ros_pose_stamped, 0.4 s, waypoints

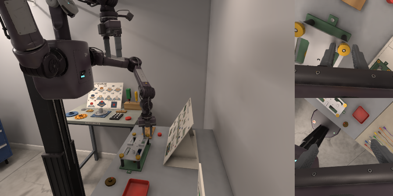R 334 -137 606, 0 0 -100, 59 -81 0, 110. L 432 110 81, -1 0 -100, 98 20 -1, 34. Base. Camera 520 -807 622, -8 95 -30, 100 7 -5
right_pose: {position: {x: 0.3336, y: -0.1371, z: 0.6055}, orientation: {x: 0.950, y: 0.311, z: 0.000, w: 0.001}}
right_gripper: {position: 0.1100}
left_pose: {position: {x: 0.4318, y: 0.1099, z: 0.0814}, orientation: {x: -0.631, y: -0.776, z: 0.003, w: 0.004}}
left_gripper: {position: 0.0336}
base: {forward: 0.0000, left: 0.0000, turn_left: 0.000}

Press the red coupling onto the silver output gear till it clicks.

right_pose: {position: {x: 0.3333, y: -0.1377, z: 0.6055}, orientation: {x: 0.950, y: 0.311, z: 0.000, w: 0.001}}
left_pose: {position: {x: 0.4501, y: 0.1394, z: 0.1105}, orientation: {x: -0.591, y: -0.807, z: -0.002, w: 0.002}}
left_gripper: {position: 0.0426}
base: {forward: 0.0000, left: -0.0001, turn_left: 0.000}
